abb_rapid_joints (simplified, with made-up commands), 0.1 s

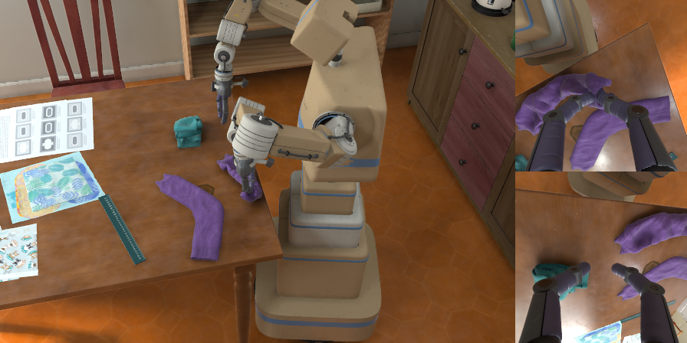R joints 111 23 -102 109 -65 12 72, 383 -102 893, 5 24 -97, -30 93 22, 29, tips 0 -23 146, 0 23 146. L joints 131 32 -120 135 -63 24 89, 268 238 900, -11 4 -99, 18 98 2, 0, tips 0 0 145, 0 -15 146. Torso joints 418. Base. Camera 204 1483 2265, 2 -70 -72, -100 -4 1
T_ROB_R: MoveAbsJ [111.4,22.7,-102.0,108.8,-65.5,12.3,71.6], v10, fine, tool0;
T_ROB_R: g_MoveTo 29.2;
T_ROB_R: Set_thumb [0.0,-23.3,146.1];
T_ROB_R: Set_index [0.0,22.5,146.3];
T_ROB_L: MoveAbsJ [131.4,31.6,-119.8,135.0,-63.0,24.3,88.6], v10, fine, tool0;
T_ROB_L: g_MoveTo 0.0;
T_ROB_L: Set_thumb [0.0,0.5,145.2];
T_ROB_L: Set_index [0.0,-15.5,145.6];
Set_torso [417.8];
Set_base [0.0,0.0,0.0];

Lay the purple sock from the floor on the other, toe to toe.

T_ROB_R: MoveAbsJ [110.7,9.9,-102.1,107.3,-67.9,6.2,81.3], v600, fine, tool0;
T_ROB_R: Set_thumb [0.0,-23.0,146.3];
T_ROB_R: Set_index [0.0,22.8,146.4];
T_ROB_L: MoveAbsJ [131.4,31.7,-119.8,135.0,-63.0,24.4,88.6], v10, fine, tool0;
T_ROB_L: Set_thumb [0.0,-13.4,137.2];
T_ROB_L: Set_index [0.0,4.6,136.6];
Set_base [0.1,0.1,0.0];
